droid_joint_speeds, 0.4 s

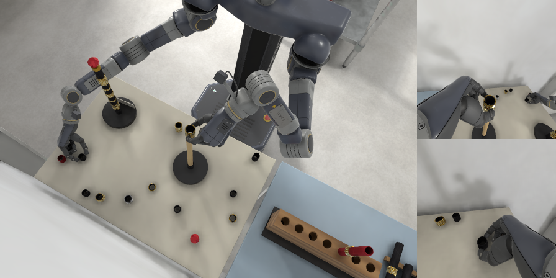R joints 43 65 -48 34 82 -51 1, 712 -386 19, 22 61 -76, 94 -34 -1, 16, tips 15 24 125, 15 69 126, 7 43 74, -10 40 66, -21 39 59. L joints 17 90 -34 90 57 -100 77, 535 19 385, 11 -63 -77, -99 -17 0, 14, tips 15 -26 124, 15 -66 125, 7 -45 63, -10 -43 56, -22 -42 51. Torso joints 421. Base. Camera 819 193 1202, -33 -14 -93, -49 87 4

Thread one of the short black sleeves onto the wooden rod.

[-0.01, 0.00, 0.01, -0.03, 0.01, 0.01, -0.02, 1.00, 0.000, 0.010, -0.002, 0.000, -0.012, -0.002, 0.000, 0.000, 0.000, 0.000, 0.000, 0.000, 0.000, 0.000, 0.000, -0.01, -0.06, -0.03, 0.04, -0.04, 0.03, 0.01, 1.00, 0.000, 0.000, 0.000, 0.000, 0.000, 0.000, 0.000, 0.000, 0.000, 0.000, 0.000, 0.000, 0.000, 0.000, 0.000, 0.000, 0.000, 0.000, 0.000]
